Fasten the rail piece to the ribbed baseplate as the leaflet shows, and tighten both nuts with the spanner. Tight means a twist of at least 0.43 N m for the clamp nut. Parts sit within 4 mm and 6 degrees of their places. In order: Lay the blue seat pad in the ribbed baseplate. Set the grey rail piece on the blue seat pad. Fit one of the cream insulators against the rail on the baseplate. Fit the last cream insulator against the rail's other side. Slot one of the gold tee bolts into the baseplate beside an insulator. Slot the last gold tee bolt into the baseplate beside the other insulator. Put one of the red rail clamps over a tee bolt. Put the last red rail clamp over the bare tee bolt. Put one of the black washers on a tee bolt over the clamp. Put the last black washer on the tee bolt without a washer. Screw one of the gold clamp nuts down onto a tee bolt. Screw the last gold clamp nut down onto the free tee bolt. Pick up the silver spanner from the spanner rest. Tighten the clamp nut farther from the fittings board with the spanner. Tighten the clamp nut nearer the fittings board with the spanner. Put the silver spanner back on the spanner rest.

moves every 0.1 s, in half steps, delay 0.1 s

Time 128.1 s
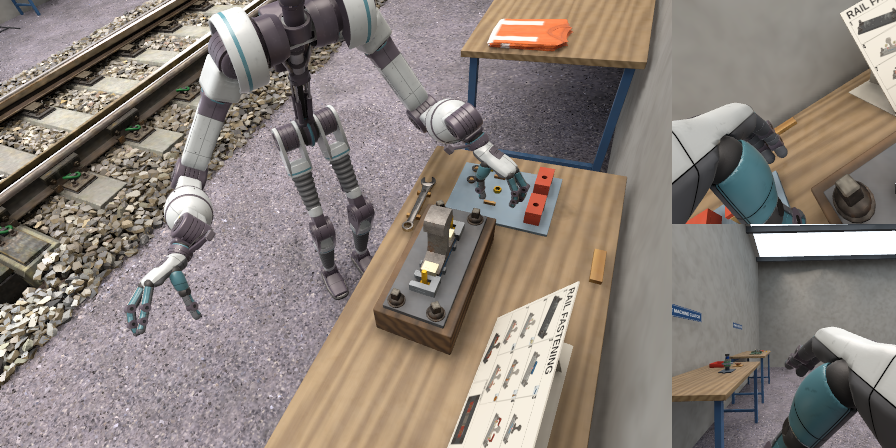C545 R359710391514560422439443445119t521486652i530630654m506630655e326724551 L586737488503599486419511557072t521488653i529396655m506394655e548735614

L605552521527490494500i500502500m500500499
L593546519527490494500t500493500i500505500m500503500
L573538514525492496500t500499500i500501500
L549526510520494496500t500496500i500503500
L530516506514498496500t500503500i500499500
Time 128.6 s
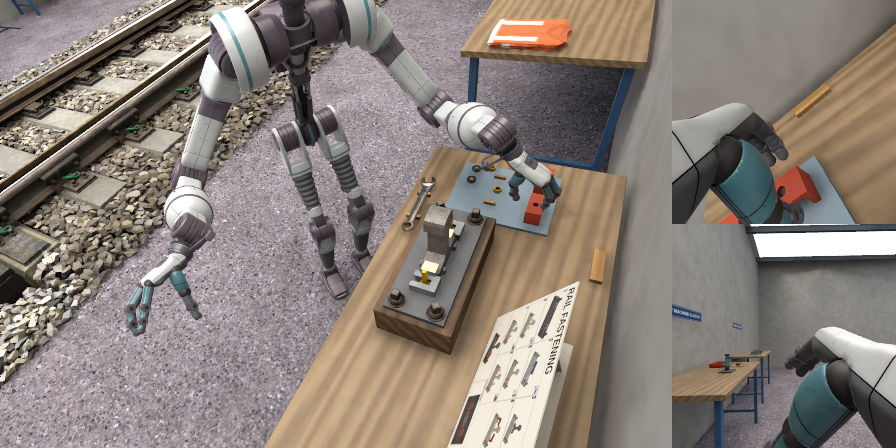C545 R359710391514560422439443445119t521486652i530630654m506630655e326724550 L612749494508599510414502551061t521482653i529401655m506399654e558729610

L514506503
hold
hold
hold
L500506500500498500500
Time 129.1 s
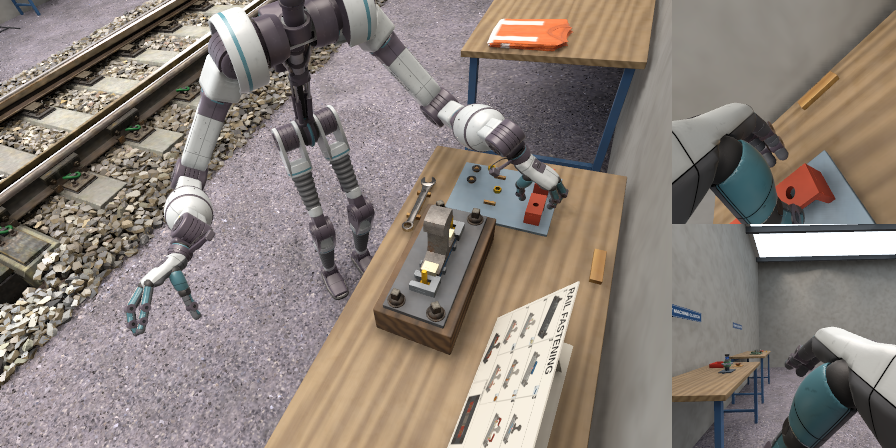C545 R359710391514560422438443445119t521486652i530630654m506630655e326724550 L616751496509598516414500551064t521484653i529400655m506400655e560728608

L499514502
L501524504
L501530504e497502514
L501532504498500499500
L502528505
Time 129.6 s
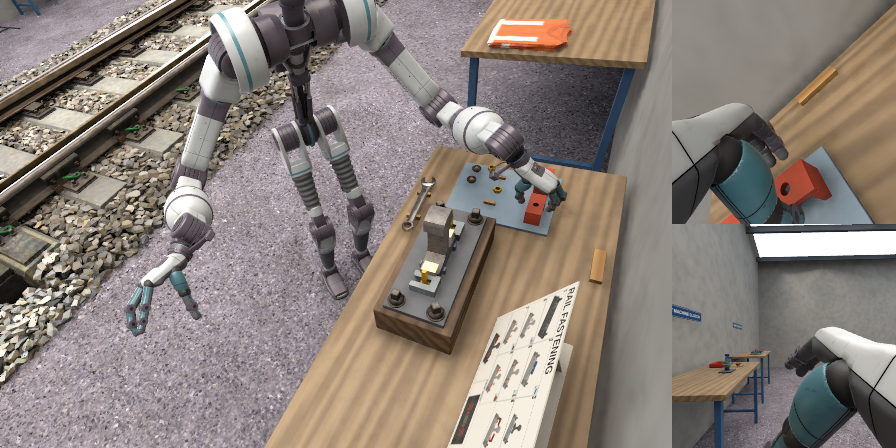C545 R359710391514560422438443445119t521486652i530630654m506630655e326724550 L616756496509598516413500550064t521484653i529400655m506400655e559728610

L503522503
L502512501
hold
hold
Lt500498500i500502500m500502500
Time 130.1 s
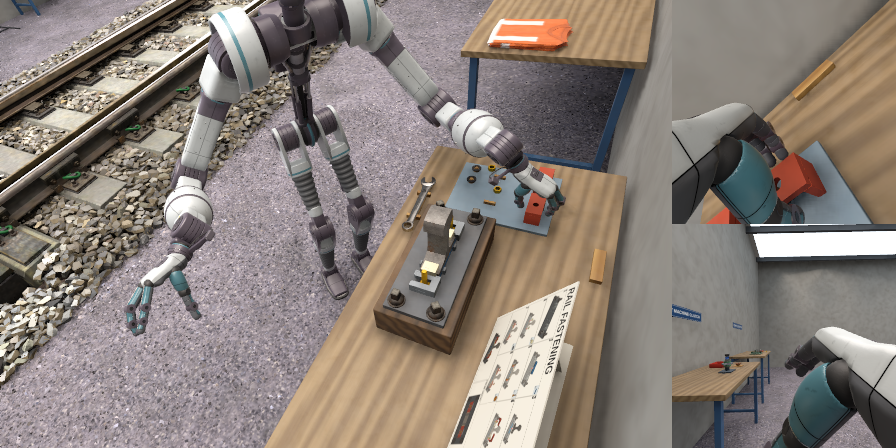C545 R359710391514560422438443445119t521486652i530630654m506630655e326724551 L617761497509598515413500550064t521484653i529400655m506400655e558729611

Lt500495500i500505500m500505500
Lm500505500
Lt500495500i500505500m500505500
Lt500496500i500505500m500505500
Lt500496500i500505500m500505500
Lt500497500i500505500m500505500
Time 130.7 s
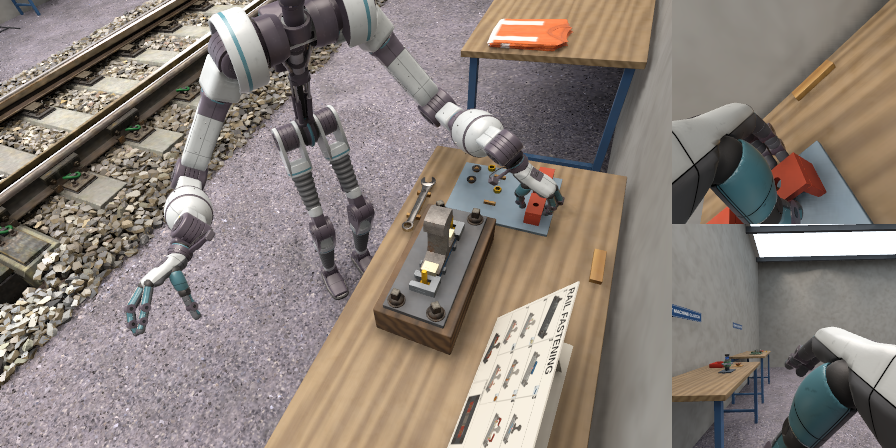C545 R359710391514560422438443445119t521486652i530630654m506630655e326724551 L617761497509598515413500550051t521478653i529407655m506406655e558729611

Lt500496500i501500500m500505500
Lt500496500m499500500
Li500504499m500501499
Lt501487497i500511498m500505498
Lt502478495i499517496m500509497
Lt502476494i500517496m500509497
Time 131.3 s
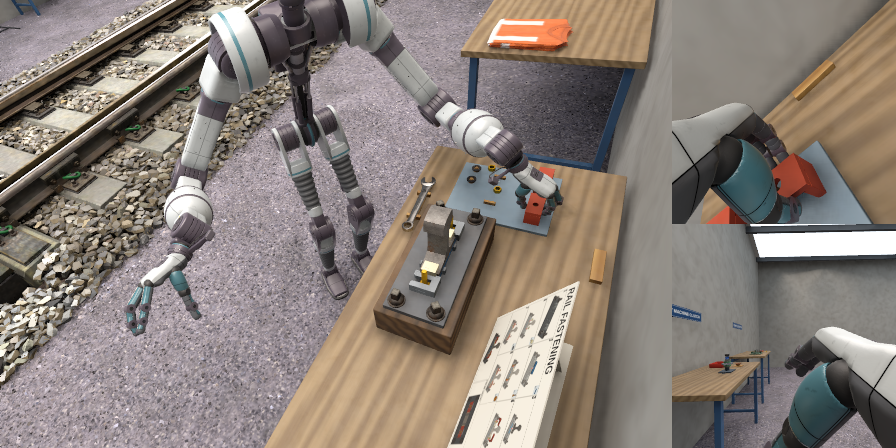C545 R359710391514560422438443445119t521486652i530630654m506630655e326724551 L617761497509598515413500550044t521474653i530411654m506410654e558729611

L500498500t502475494i500517496m500509498
L500494500
L500486500
L500478500
L500474500
L499474502
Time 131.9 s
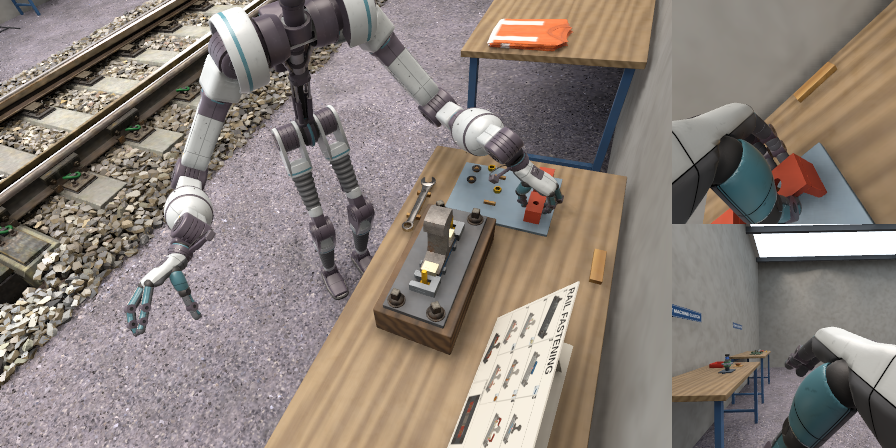C545 R359710391514560422439443445119t521486652i530630654m506630655e326724550 L617758497509598515413500550042t522474653i530411654m506411654e558729611

L498474499
L498480499
L500490500
hold
hold
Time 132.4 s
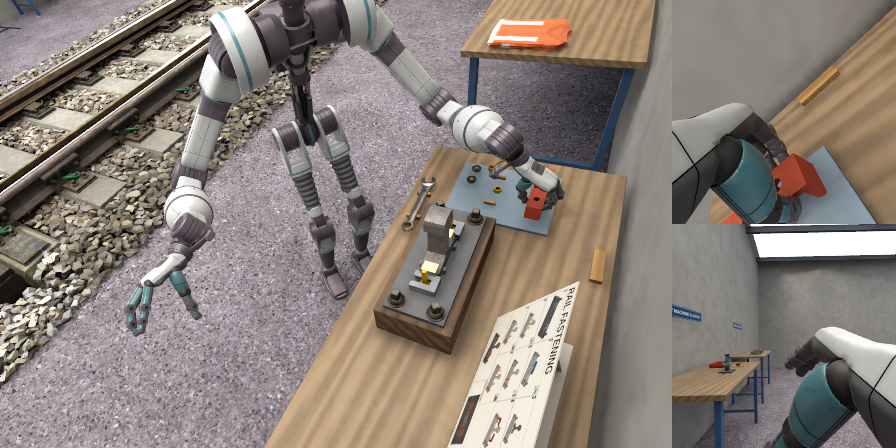C545 R359710391514560422439443445119t521486652i530630654m506630655e326724551 L617755497509598515413500550042t522474653i530411654m506411654e559728611

hold
L488486504499500502500
L473474510497500501500
L452456517496500501500
L433440524496500501500
L411426525493500502500
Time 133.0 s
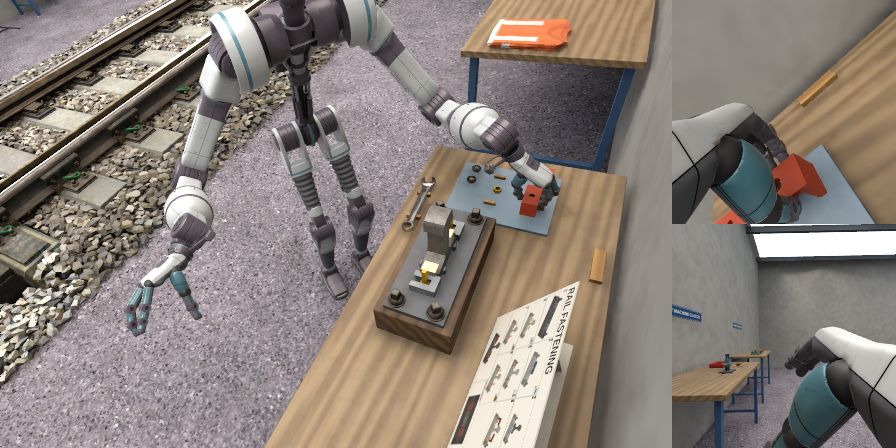C545 R359710390514560422439443445119t521486652i530630654m506630655e326724551 L611750499509599513413501550042t522474653i530411654m506411654e558729613

L397418522491500501500e480512514
L387420516491500501500e476514502
L384424507489500502500e471518486
L381432495490500503500e466520469
L380436487490498503500e464520452
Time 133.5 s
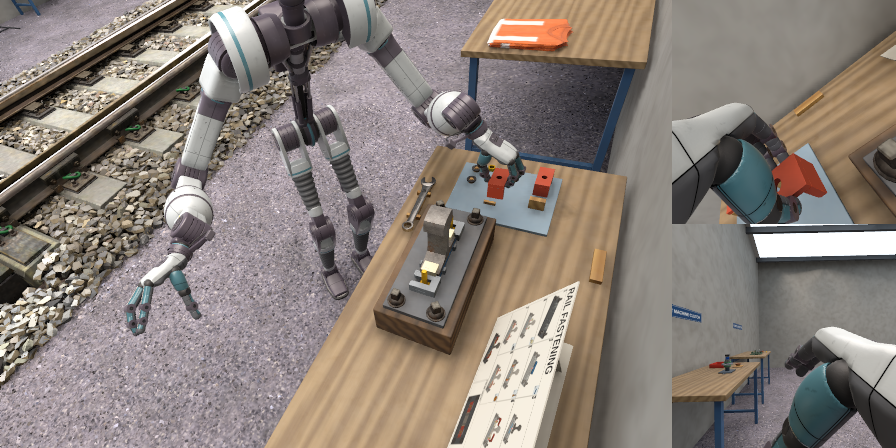C545 R359710391514560422439443445119t521486652i530630654m506630655e326724551 L584730503508600503413506550042t522474653i530411654m506411654e551733616

L377440475490498503500e460518438
L378452467492500504500e459516429
L396460465495500502500e463510428
L416472467497500501500e461510436
L426476469497500501500e419522434
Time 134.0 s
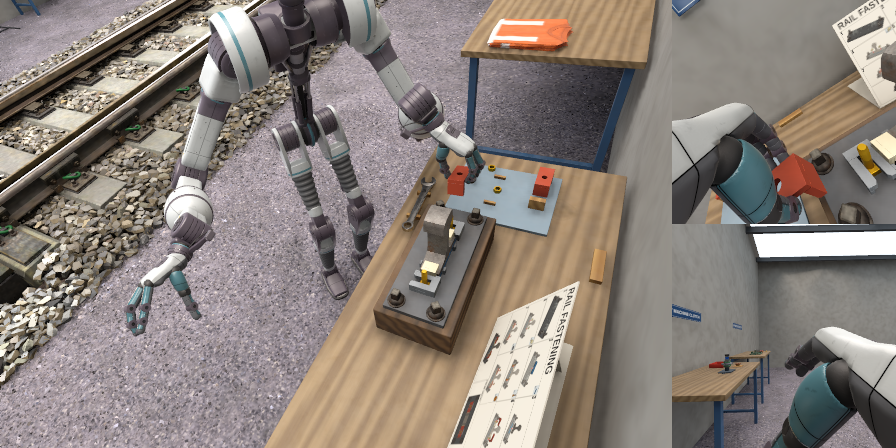C545 R358710391514560422438443445119t521486652i530630654m506630655e326724551 L553717497507600495413509548042t522474653i530412654m506411654e541737600

L422478463e373530425
L410478453499500502500e358524420
L402478446e366510421
L395478435e373496419
L392484425504500499500e382484420
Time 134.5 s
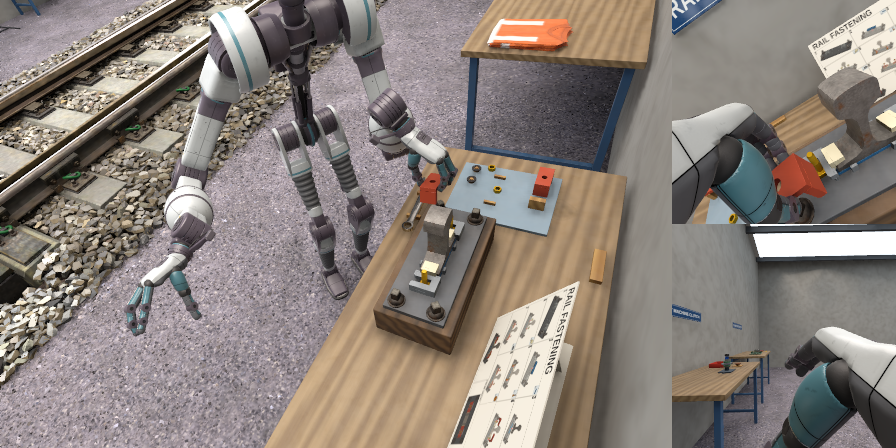C545 R358710391514560422438443445119t521486652i530630654m506630655e326724551 L531711485506600493413509548042t521474653i530412654m506411654e511742581

L391486416507500498500e394474420
L393488411507500498500e408466422
L401494405509500499500e425460424
L415498397509500499500e444454422
L438506390511500499500e477450418
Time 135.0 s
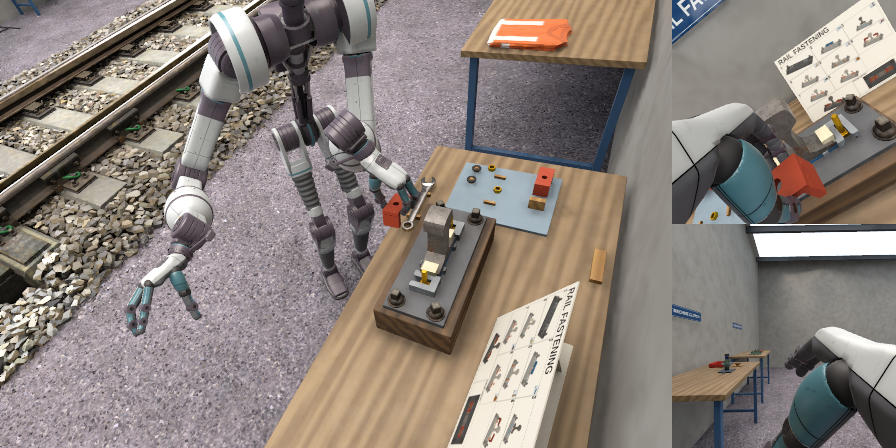C545 R358710391514561422438443445119t521486652i530630654m506630655e326724551 L502709463507600500413506548042t521474653i530412654m506411654e484734559

L467516385511500499500e516446417
L507524386511500499500e561446419
L542530394508500501500e599444426
L575538409508500501500e628444440
L593536426506500502500e634444455
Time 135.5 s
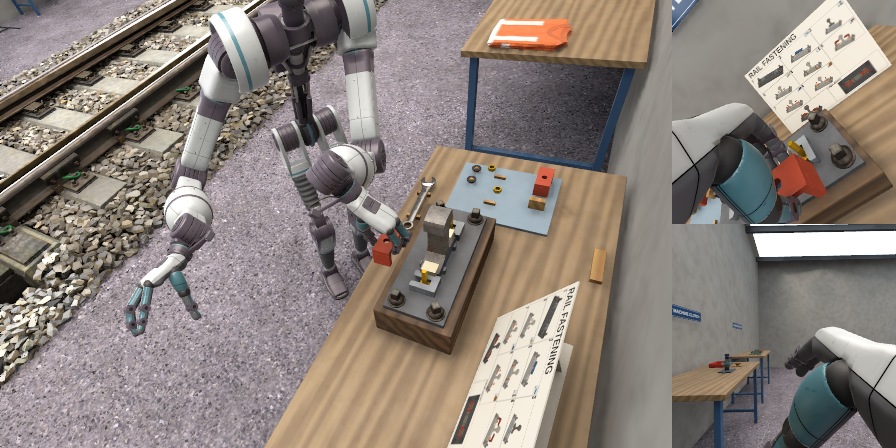C545 R358710390514561422438443445119t521486652i530630654m506630655e326724551 L497715433509599511413503548042t522474653i530412654m506411654e492719537

L590534448504500501500e617452474
L573528466503500503500e589464486
L547518480e559476495
L526512492e535488501
L511502498e518496502
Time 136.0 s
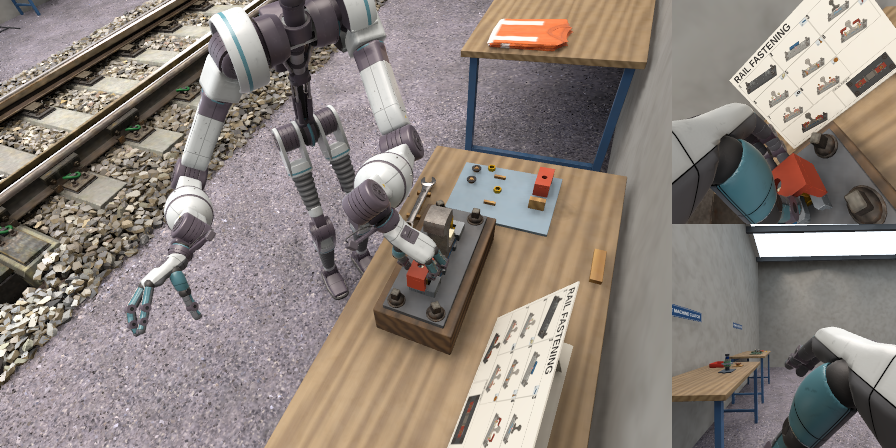C545 R359710391514561422439443445119t521486652i530630654m506630655e326724551 L516724420509598517412499548042t522474653i530412654m506411654e517707529

L506498502
L501496503500500500500
L502494501
hold
Le508496501
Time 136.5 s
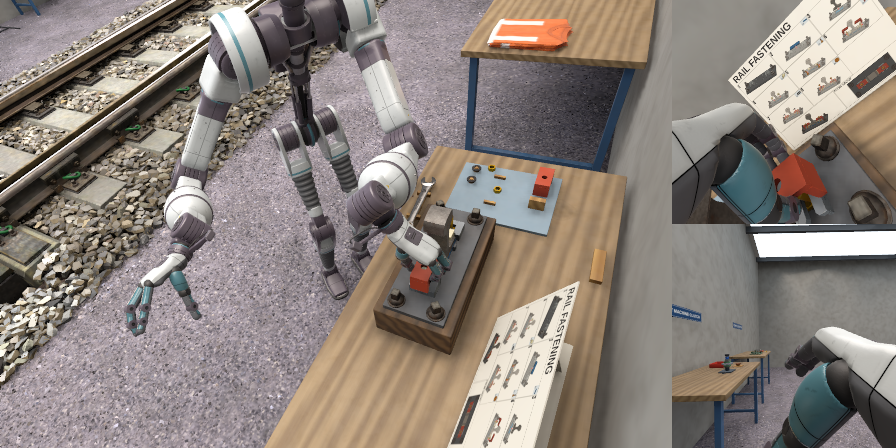C545 R359710391514560422438443445119t521486652i530630654m506630655e326724550 L517725419509598516413500549042t522474653i530412654m506411654e520707529

L499500502e515492499
L499502502t501475494i499516497m501509497e517492499
L499506502501498498500e515494499
L500510500e515494499
L500514500e515494501
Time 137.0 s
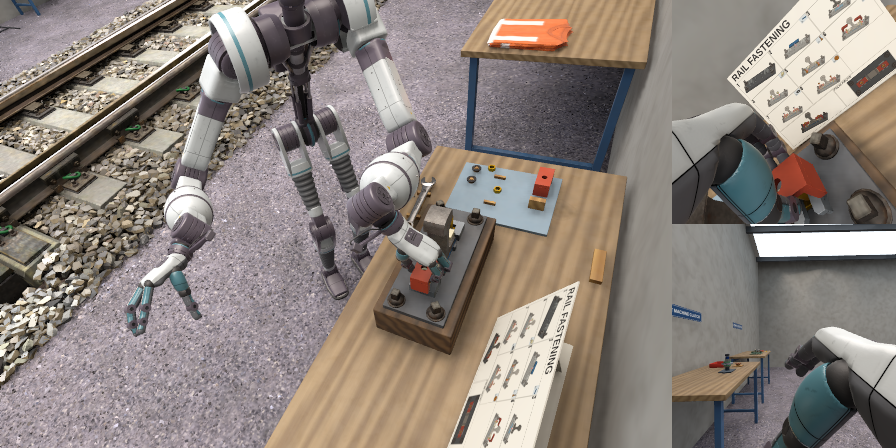C545 R359710391514560422439443445119t521486652i530630654m506630655e326724551 L517727420509598517412500548042t521474653i530412655m506411654e523706529

L500518500e514496503
L500520500e511498504
L500520500e507502504
L500514500e501504504
L500508500e499504504
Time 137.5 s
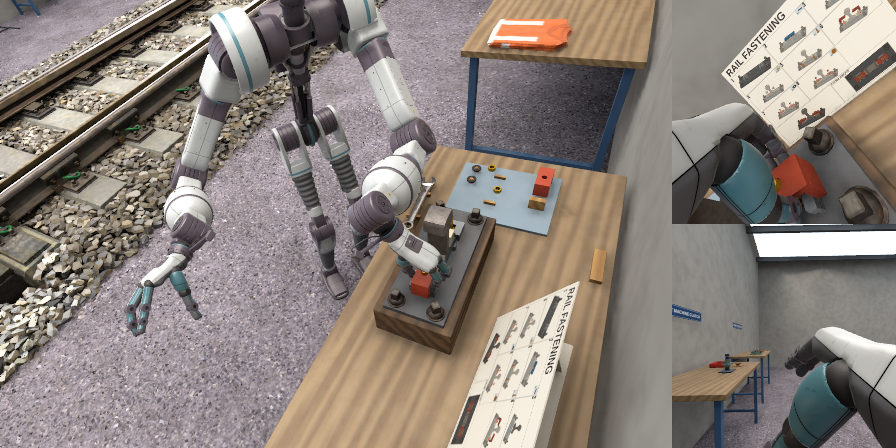C545 R359710391514560422439443445119t521486652i530630654m506630655e326724550 L518733420510598517412500548042t521474653i530412655m506411654e526705530

L500504500e499502502
Le501500503
hold
hold
L501500503t501482496i499512497m500506498
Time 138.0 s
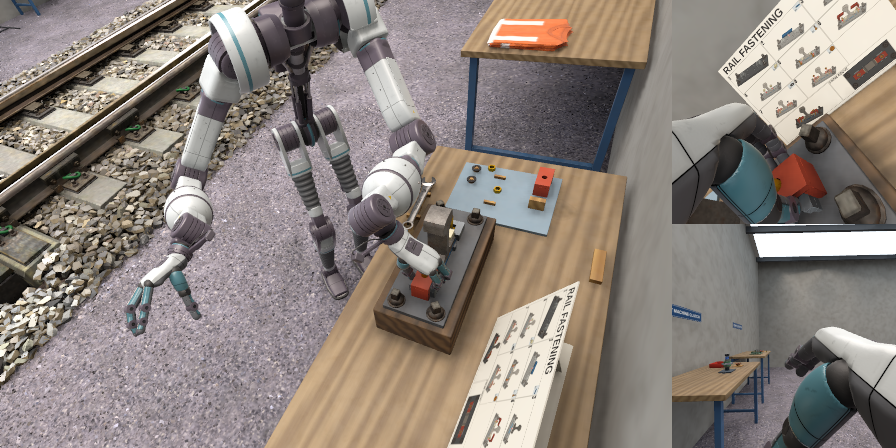C545 R359710391514560422438443445119t521486652i530630654m506630655e326724550 L518735420509598517412500548042t521474653i530412655m506411654e525706530

Lt500495499i500503499m500502499
L500498500t500501500i500499500m500499500
hold
Li500499500m500499500
Lt500500499i500499500m500499500
Lt500502500i500496500m500496500
Lt500506500i500492500m500493500
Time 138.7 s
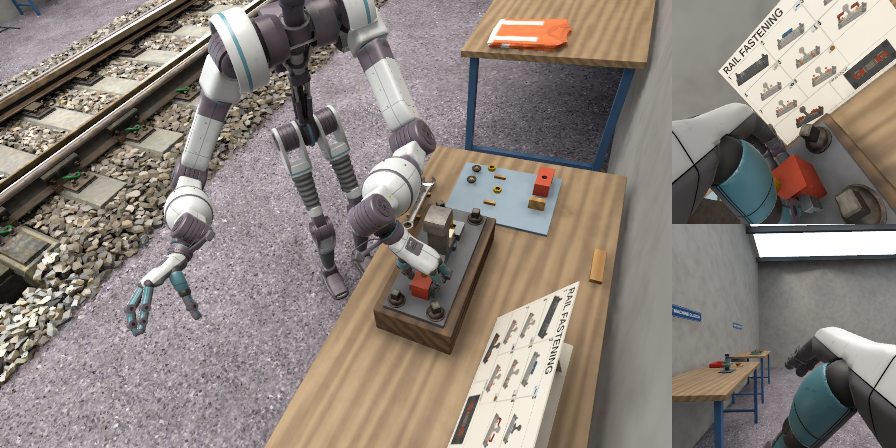C545 R359710391514560422439443445119t521486652i530630654m506630655e326724550 L518735420510598517412500548047t521477653i530409655m506409655e525706530

Lt500508500i500492500m500492500
Lt500505500
hold
hold
L500498500
L501492498
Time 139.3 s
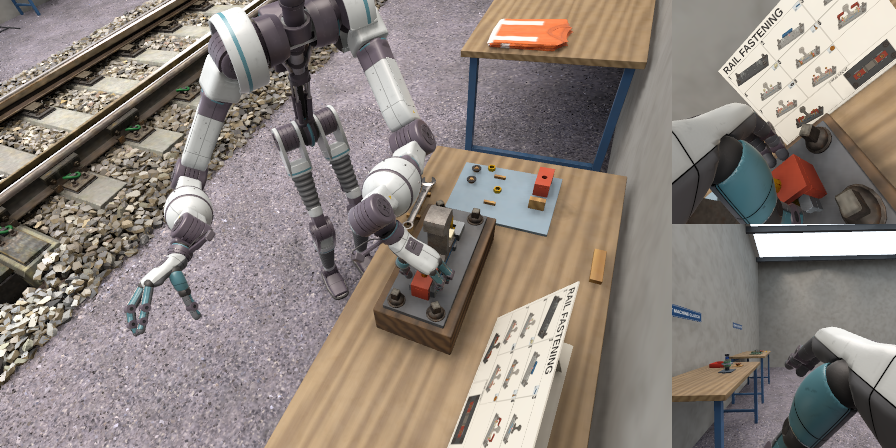C545 R359710391514560422438443445119t521486652i530630654m506630655e326724551 L518734420510598517412500548063t521484653i530401655m506401655e525706530

L501482498
L501466498
L503450499498500499500i500499500m500499500
L509426503496500501500
L518408510494500500500e528474493
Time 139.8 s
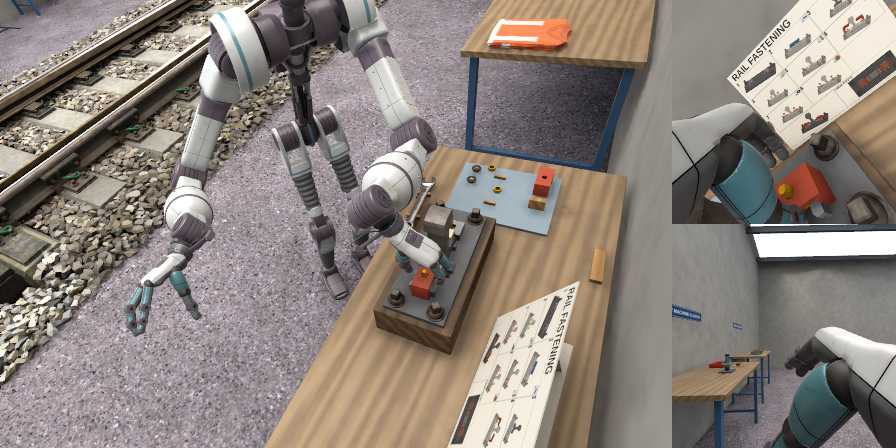C545 R359710391514560422438443445119t521486652i530630654m506630655e326724550 L518726419510598516412501548063t521484653i530401655m506401655e526704529

L526400515492500499500e530478498
L532402519491500501500e482512504
L545412530489502501500e455540514
L561416544487502500500e473540523
L582432557486500497500e516532535
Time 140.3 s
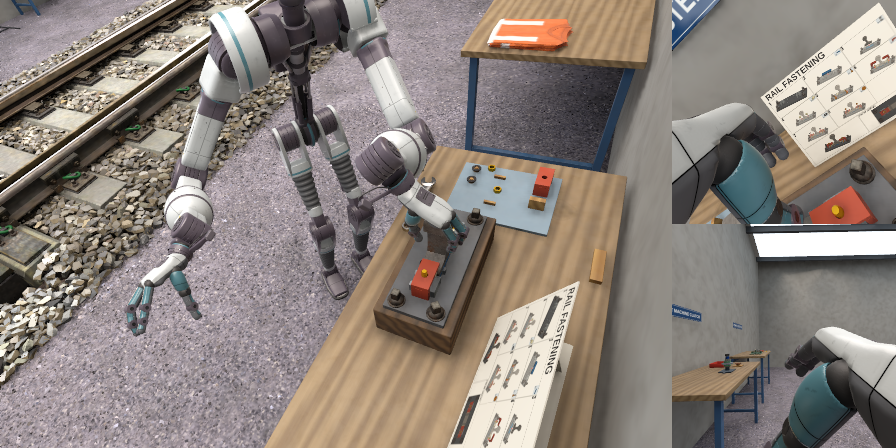C545 R358710391514560422438443445119t521486652i530630654m506630655e326724551 L527700425509599506413505548063t521484653i530400655m506400655e526704529

L596456566486500497500e548530550
L606480574485500499500e564534566
L606498578487500500500e564540579
L604512580490500499500e559542588
L601520581490500499500e554540595
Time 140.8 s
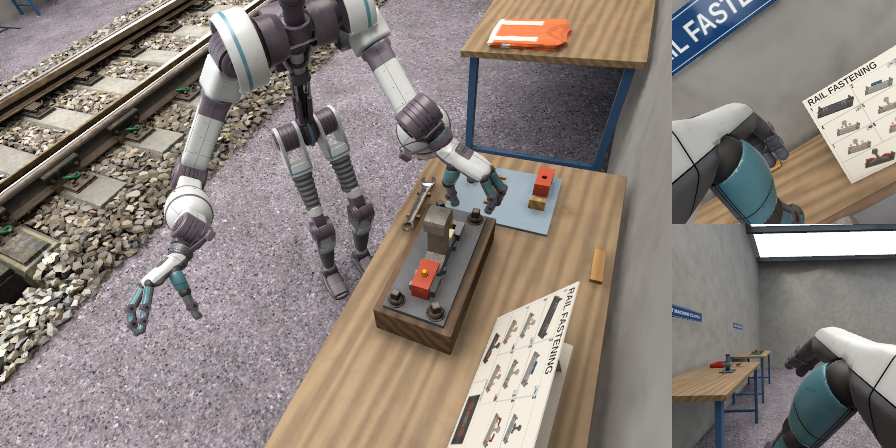C545 R359710391514560422439443445119t521486652i530630654m506630655e326724551 L554692443509599492413512548063t521484653i530400655m506400655e537714545

L599528582492502499500e551538600
L596538585e544536601
L594544585e538532600
L590546583e535526601
L585552584504500501500e531522601
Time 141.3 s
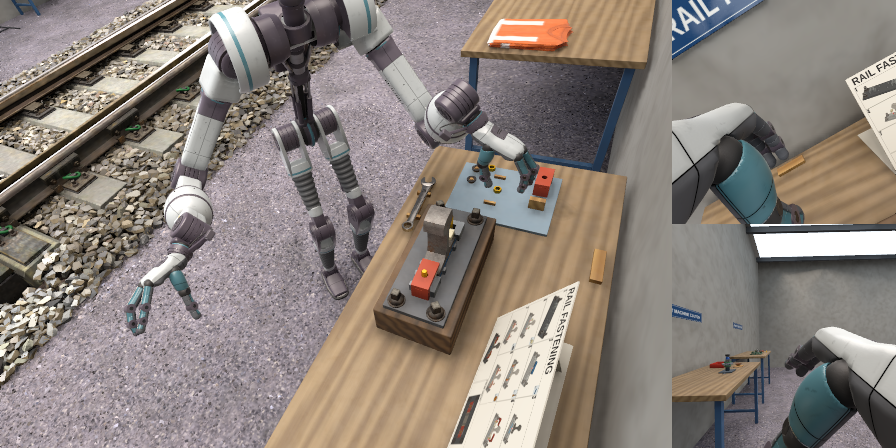C545 R359710391514560422439443445119t521486652i530630654m506630655e326724551 L580701466509599487413514548063t521484653i530400655m506400655e550724571

L583554585506500500500e528516598
L581560585509498499500e524512597
L580564582511498499500
L578566581513500500500
L573570582515500501500
